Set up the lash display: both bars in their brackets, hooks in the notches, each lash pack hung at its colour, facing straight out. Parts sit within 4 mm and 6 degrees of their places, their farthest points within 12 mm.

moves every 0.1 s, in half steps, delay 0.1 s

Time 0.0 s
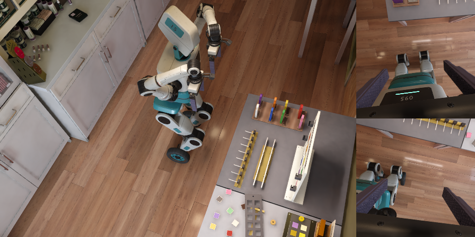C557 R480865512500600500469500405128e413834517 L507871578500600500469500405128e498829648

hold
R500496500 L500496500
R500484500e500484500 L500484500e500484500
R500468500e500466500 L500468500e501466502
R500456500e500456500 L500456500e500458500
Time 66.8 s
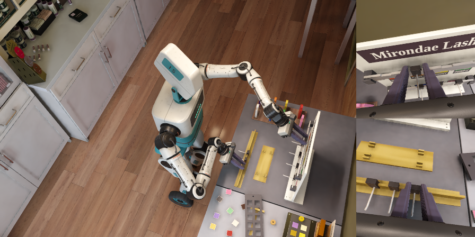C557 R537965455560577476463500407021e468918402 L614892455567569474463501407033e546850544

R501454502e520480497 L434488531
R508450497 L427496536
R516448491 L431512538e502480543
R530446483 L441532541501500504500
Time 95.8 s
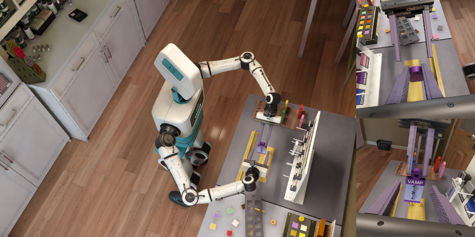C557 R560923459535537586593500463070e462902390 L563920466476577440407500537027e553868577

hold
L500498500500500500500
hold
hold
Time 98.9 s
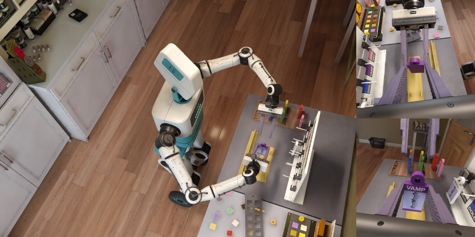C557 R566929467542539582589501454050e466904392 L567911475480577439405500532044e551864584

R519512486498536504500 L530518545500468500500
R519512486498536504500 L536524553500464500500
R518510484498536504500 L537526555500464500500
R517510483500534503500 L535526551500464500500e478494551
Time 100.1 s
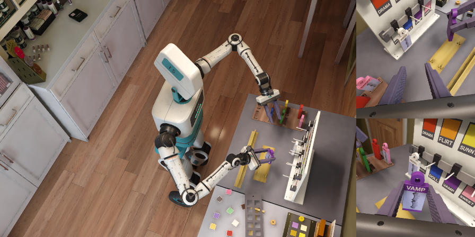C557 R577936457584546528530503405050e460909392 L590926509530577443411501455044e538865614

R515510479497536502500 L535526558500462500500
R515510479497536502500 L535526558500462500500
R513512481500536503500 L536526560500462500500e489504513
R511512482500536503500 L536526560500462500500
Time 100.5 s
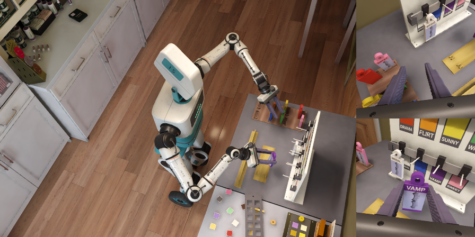C557 R580938452587549503503502400050e465919401 L597932522545576454428501431044e534867619

R510512480498536504500 L535524558500462500500
R510510480498536504500 L531526556501464502500
R508508484497532502500 L525518544500472500500
R509508486498526501500 L517512530500482500500
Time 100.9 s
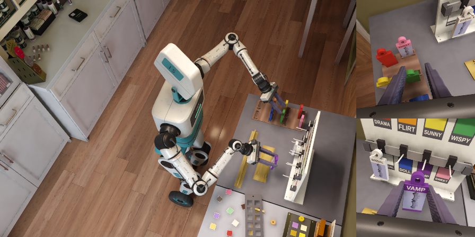C557 R582940448584551479476501403050e472924411 L605938535555577468449500414044e533869621

R517508485498520501500e526498526 L508506514500492500500
R524508485498512501500 L502502503
R532508486500506500500
R532508486
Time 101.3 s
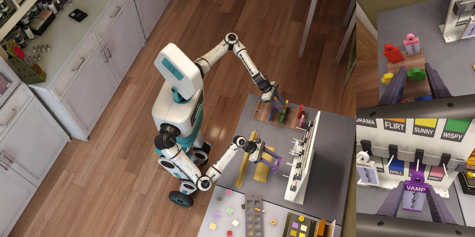C557 R586942445580551468463499407050e478925417 L606939537557577471454500411044e533870621

R519504491
hold
R502500499
hold
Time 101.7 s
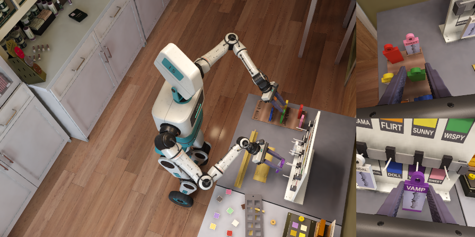C557 R590943444580551468463500407050e479924419 L606939537557577471454500411044e533870621

hold
R506500498501502504500 L503510500
R512502496502504506500 L507522500500498503500
R518504494 L510532500
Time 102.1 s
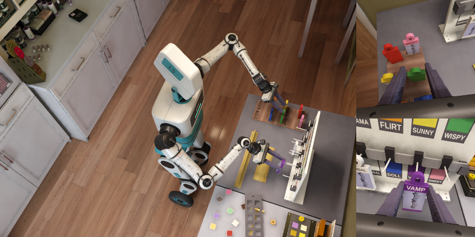C557 R591943443579552467462499408050e480924419 L607940537557577471454500411044e533870621

R520508490500502500500 L510532497501500502500
R522506489 L508528497
R523506491500500497500 L506522498500500500481
R524506492498500494500 L504514499
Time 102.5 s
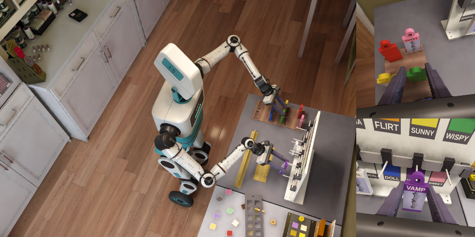C557 R596945441578553466460500408050e483923421 L609947537556578471454500411044e535872619

R522506494497500492500 L503506500
R520506493497500492500
R517506493497500492500
R511504495
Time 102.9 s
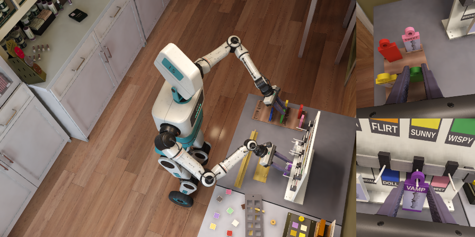C557 R600946439580548465460500408050e483923423 L609948537556578471454500411027e536872618

hold
R500498500
hold
R500500500500500500513
R500500500
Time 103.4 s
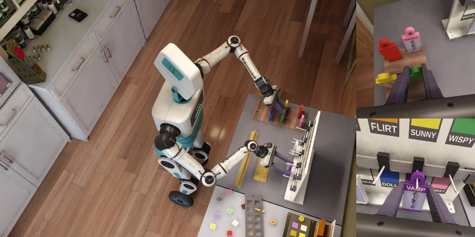C557 R601946439581547465460500408050e483923423 L609948537556577471454500411027e536872618

hold
hold
hold
hold
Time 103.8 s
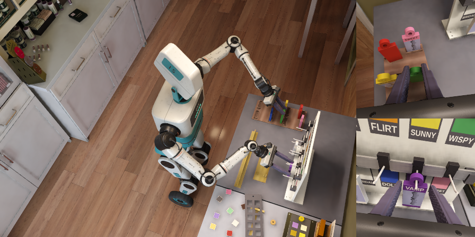C557 R601946439581547465460500408063e483923423 L609948537556577471454500411027e535873618

R498498501 L500498500
R483490507e497498490 L500480500
R468482514500500500507 L500460497e497482502
R457474519500496500500 L497450492500504500500e495474504
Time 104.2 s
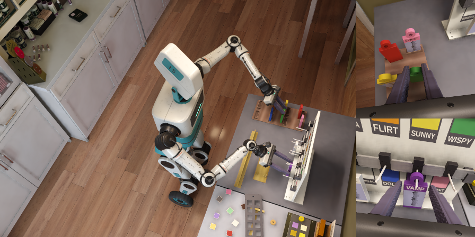C557 R599945440581547465460500408063e483923422 L609945537556578471455500411027e535872619

R454474521500492500500 L492452486500508500500
R465480516500488500500 L485464476500514500500
R478486511500482500500 L481476464500520500500
R484488512502474499500 L472484451500528500500
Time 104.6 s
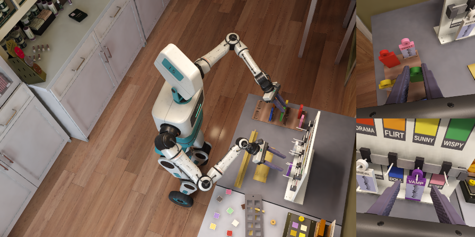C557 R590940444584547471467500405070e479924417 L607936533554578467447500415027e534868619

R482486513500468497500 L465486439500534500500
R481486514500464497500e456474443 L462484434499536498500
R481486514502462496500 L459484433499538498500
R479486513503462498500 L458486436500538500500
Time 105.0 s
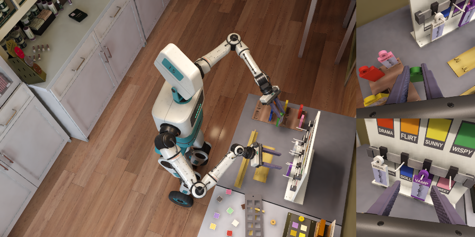C557 R586937447589545493492501400070e471921406 L599933519544577454428500431027e536866617

R478488514502462499500 L458486436500538500500
R479484515500462497500 L460484435498538501500
R476486515500462497500 L458486436498538501500
R475486516502462499500 L458484436500538500500e519494469
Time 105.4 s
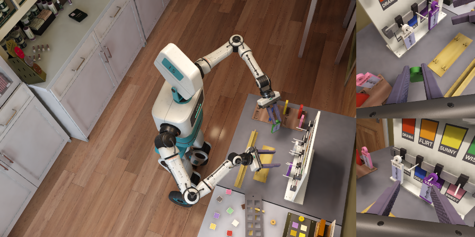C557 R581934450588544519521502402070e462913395 L590929505528577443411499455027e540865612

R475488516502462499500 L460484438500536500500e520494466
R477488512502466499500 L463484443499534498500e518496464
R478488511502470499500 L466490450499532498500e516502468
R480490510502472499500 L470488455500528500500
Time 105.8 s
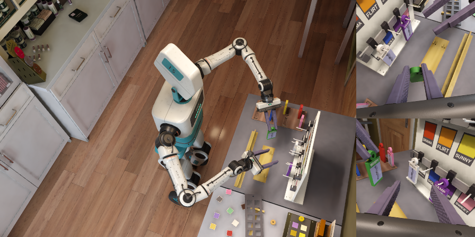C557 R576931453580542542546502411070e458900387 L581926492513577437402500480027e544864604

R482492506502474499500e499460488 L471490460500524500500
R485492506502476499500e492496496 L473490463500524500500
R481490511500474500500 L473490460500526500500
R475488513500468497500 L466488450499530498500
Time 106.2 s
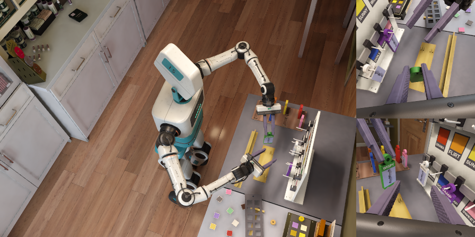C557 R572929454571541557562502421070e457892384 L575924483500577436400500500027e548865597

R471486514500464497500 L462488444499534498500
R469484512500462497500 L460486442500536500500
R471484514502462496500 L461486447500534500500
R471488511503462498500 L471490460500526500500e508500450
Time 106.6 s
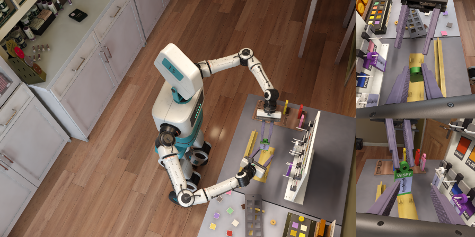C557 R566926457554539574581501441070e457898386 L567921471484577438403500526027e551868585

R473488510502466499500 L481492474500516500500e504496468
R479490508500474497500 L492496489497508500500e503496483
R485492506500482497500 L498500497e500502500
R492496503 L501500502500500500500e500500500
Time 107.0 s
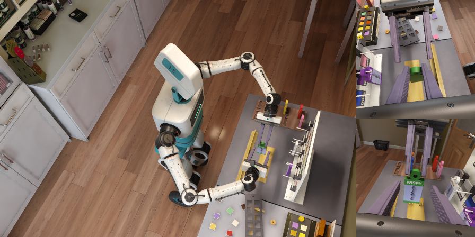C557 R561923459536537585592500461070e462900388 L563920466477576440407501537027e553867577

Le500500500
hold
L500500500
R502504503498500501500
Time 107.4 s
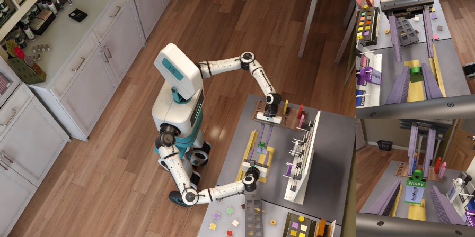C557 R560923459535537586593500463070e463900389 L563919466477577440407500537027e553868577

R507510512
R512516523497500500500
R514520532
R514518532
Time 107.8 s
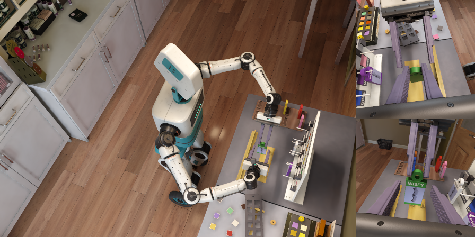C557 R562925462534539586593500463070e464901390 L563919466477577440407500537027e553868577

R513514528
R510510520500500500477e512498506
R505506514e508494501
R502502506e503498500
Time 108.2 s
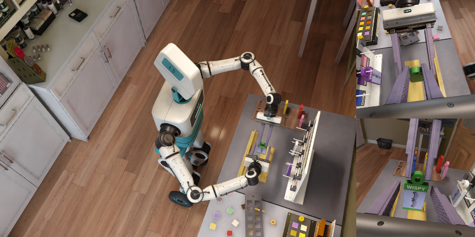C557 R564928468534539586593500463070e468902392 L563919466477577440407501537027e553868577

Re500502500
hold
hold
hold
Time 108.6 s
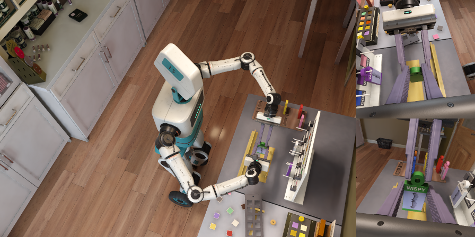C557 R564928469534539586593500463050e468902392 L563919466477577440407500537027e553868577

hold
hold
L500500500500500500512
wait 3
L502496503
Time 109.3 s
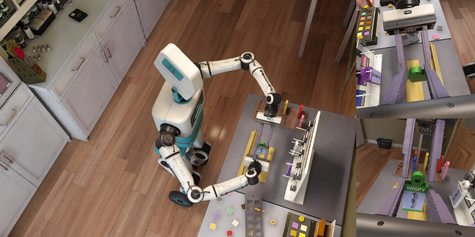C557 R564928468534539586593500463050e468902392 L563919466477577440407500537039e553868577

L505482514
L510470525500498500505
L515464534500496500500
R502498499498502501500 L521466539500494500500
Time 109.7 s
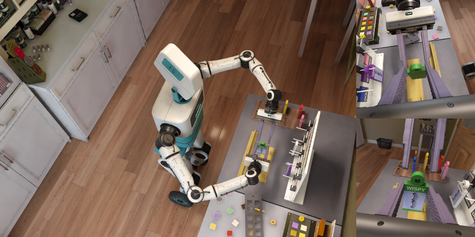C557 R564928468534539586593500463050e468902392 L565915470477577440407501536044e552867579

R504496495498508501500 L526480536500490500500
R506492488498516501500 L529498533500484500500
R510486480500526503500 L537512537500474500500e489492543
R514480475500532503500 L547518545500468500500
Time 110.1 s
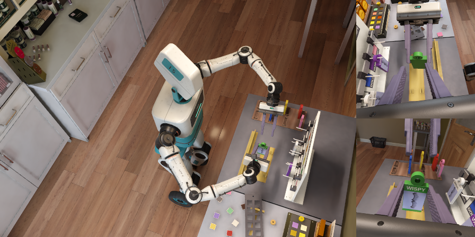C557 R565927467542540582589500454050e466901391 L571912478484577438403501526044e551865587

R513480473500534503500 L553520548500466500500
R513480471498536504500 L554524550501464502500
R513480471498536504500 L554524550500464500500
R513480471500536503500 L555522552500464500500
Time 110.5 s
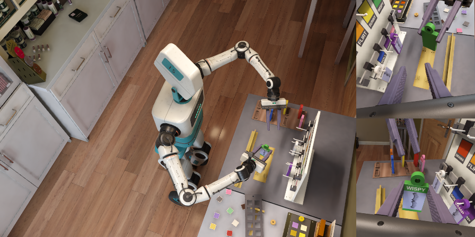C557 R569923460561542567574502432050e459894385 L582917488501577436400500499044e547865597

R512480472500534503500 L553522553500464500500e483494535
R509480471498534504500 L553522553500464500500
R510480470499536506500e496492498 L553520553502464499500
R512480469499536506500e498512501 L553522553502464499500
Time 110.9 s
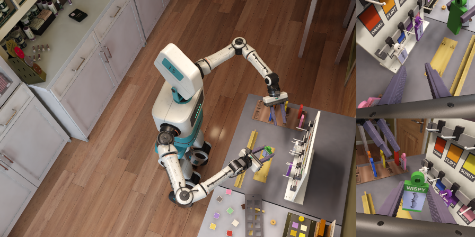C557 R571918454575545549554502416050e456884382 L594922500518576438404500472044e544865605

R512480466500536503500e506514505 L553522553500464500500
R512478466498536501500 L553522553500464500500
R511478467500538503500 L553520556500464500500
R510480466500538503500 L553520556500464500500
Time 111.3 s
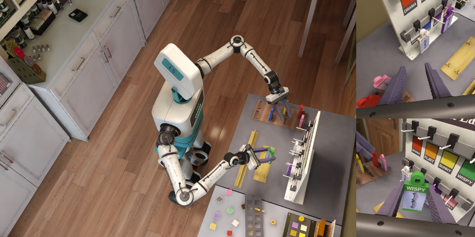C557 R573914447584547526528502404050e457887383 L606926512534577446415500447044e541865610

R508480467498536504500 L553522556500464500500
R506480468498536504500 L553524556500464500500
R508478467498536501500 L550522555502464499500e500498500
R506480468497536502500 L550522555502464499500e502496496
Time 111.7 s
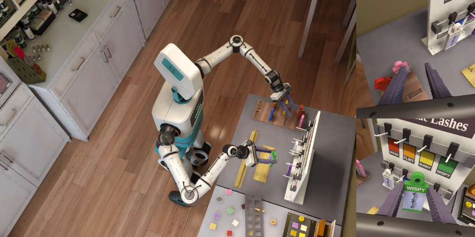C557 R575909440587549501501502400050e463888386 L617931524548577457433500426044e540866612

R505480466498536504500 L552520554500464500500
R505482469498534504500 L551522557500464500500
R504482472500530503500 L550522558500464500500
R505486476500526503500 L543518553500466500500
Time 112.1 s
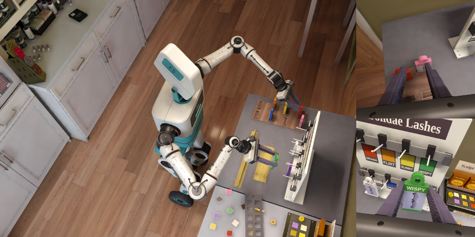C557 R576905433583551478475500403050e473887390 L629936537558577472456500410044e541867611

R513492478498520501500 L533514538500474500500
R523500481498512501500e523488515 L522510523502484499500
R531504482498506501500 L511504512
R531504485 L502500503500498500500
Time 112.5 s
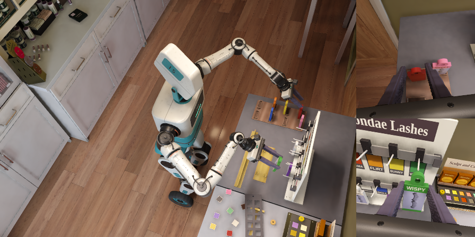C557 R580903428579551467462499407050e479885394 L635939544562577482471500404044e542868608

R517504493
hold
R500500500
hold
R503500498 L500504500
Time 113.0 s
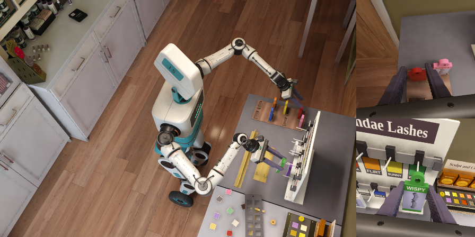C557 R583904427579551467462499408050e480885395 L635939544562577482472500404044e542868608

R511502495502500499500 L504514499
R517504493 L509524499e508502487
R520506490 L510532497
R523504491499500498500 L510532497
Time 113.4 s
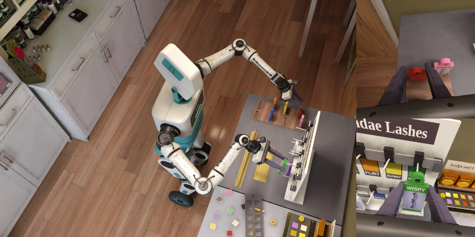C557 R586905425579551467462499408050e481886395 L636943544562577482472500404044e543869607

R524504492498500497500 L506528498
R521506492499500496500 L505520496500500500481
R520506490498500494500 L503512498
R520506490497500492500
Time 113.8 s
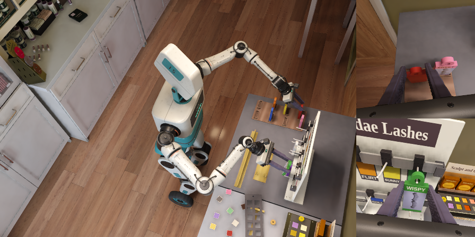C557 R591906423580549467462500408050e482887396 L638948543562577482472500404044e545871605

R519506491497500492500
R515504494498500494500 L500500500
R509502496
hold
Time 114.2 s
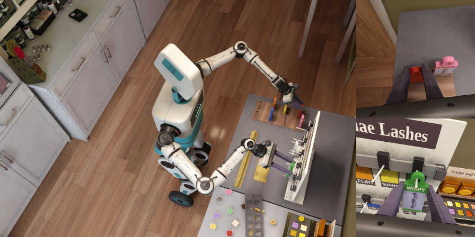C557 R595907422583545466462500408050e482889397 L638948544562577482472500404027e545872604

hold
R498500501500500500513
hold
R500500500
hold
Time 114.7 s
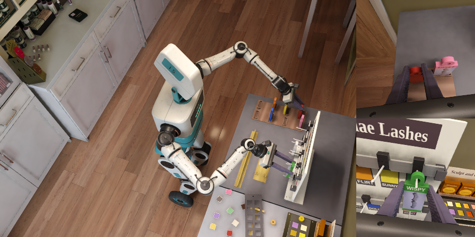C557 R595907422583544466462500408056e482889397 L638948544562577482472500404027e545872604

hold
R489494505 L500486500
R472484513500500500507e490488490 L500468500
R459478518500498500500 L496452498500502500500
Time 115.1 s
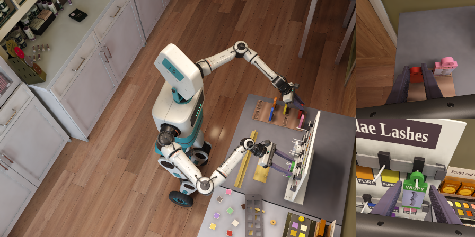C557 R593906423583545466462500408071e482889397 L638946543562577482472500404027e545871605

R454478521500494500500 L489448495500506500500
R463488520500490500500 L475452486500510500500
R476498518500486500500 L462458478500514500500
R485508521500478500500 L443458470500522500500
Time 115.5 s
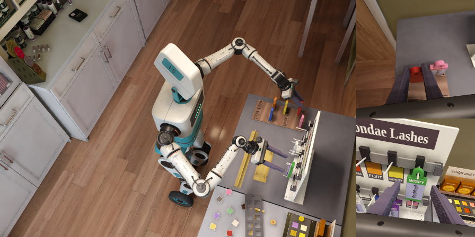C557 R584902427585544471467500406070e478887393 L634936541561577479466500406027e543867608

R488514524500470497500 L427454461500530500500
R484516526500464497500 L418454456500534500500e473480534
R484518529502462499500 L416456452500536500500
R484518529502462499500 L419460450500536503500
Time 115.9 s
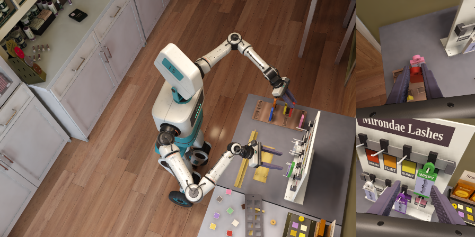C557 R581905432590543491490500400070e468888388 L618926533555576465446501416027e537864615

R484520529502462499500 L425466448500536503500
R484518529502462499500e456484480 L432474443500538500500
R483518527502464499500 L438482442500538500500
R481518529500464497500 L445488438498536501500
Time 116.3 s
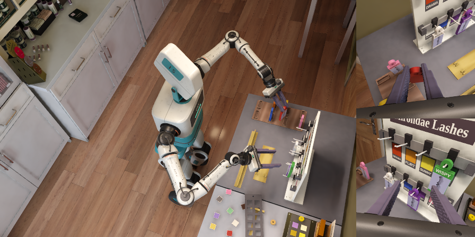C557 R578909439589542518519501402070e458887383 L602919521543576452425501434027e535862618

R480520530500462497500 L451496437500536500500
R482516526502464499500 L456500440500534500500
R484512522502470499500 L464502447500530503500e517494475
R485512521500472500500e499490498 L469502451498528501500
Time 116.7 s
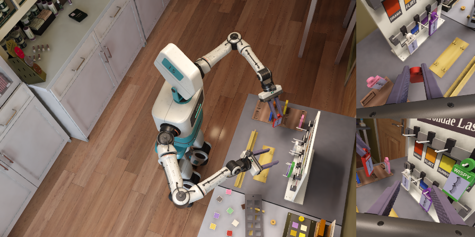C557 R573913444582541541544502410070e453882381 L591918508529577442410500456027e538862614

R484516522500470500500e498518501 L468502449500528500500
R480516524500468497500 L464502447500530500500
R479516525500466497500 L462502444500532500500
R477516526500464497500 L459504441500534500500
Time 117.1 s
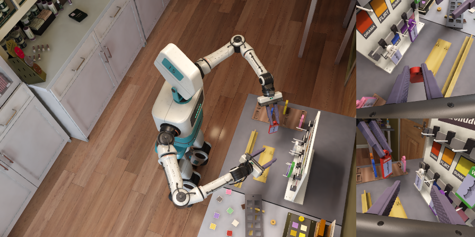C557 R570917449571540558563501422070e452885381 L584918496515577437403500477027e542862607

R477516529500462497500 L458504439500536500500
R476518528502462499500 L456504440500536500500
R474516526502462499500 L456502440498534501500e522504445
R475516523500464497500 L458502439498534501500
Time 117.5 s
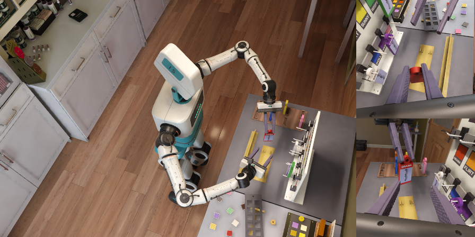C557 R564920455552538576582501443070e456894384 L574919483497577436400500504027e548865597

R480514520500470497500 L459502441499536498500
R486512515502478499500 L459504443499534498500
R491506509500488500500 L466502453500528500500
L475502466500520500500
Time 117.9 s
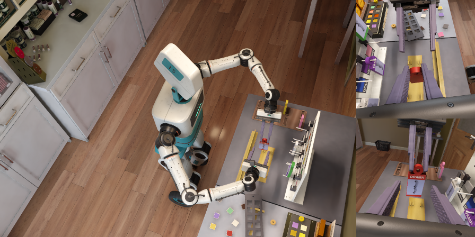C557 R560923459536537586592501461070e462898388 L565920470481576439405500530027e552867583

L486500481500510500500
hold
hold
L501500502499500498500
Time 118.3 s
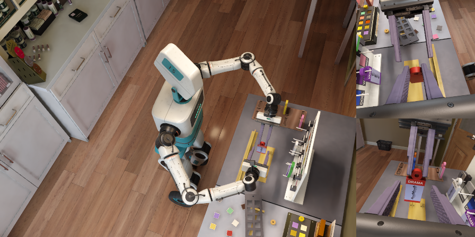C557 R560923459535537586592500462070e463898388 L563920466476577440407500537027e553868577

hold
hold
R504506509500498500500
R508512521e516502508
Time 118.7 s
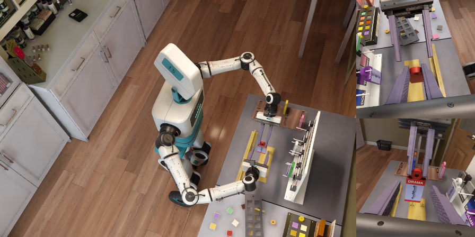C557 R560923459535537586592500462070e463898388 L563920466477577440407501537027e553868577

R512516531500498500500e520504510
R515516534500498497500e522508513 L500500500
R514516532
R510514527500500500478
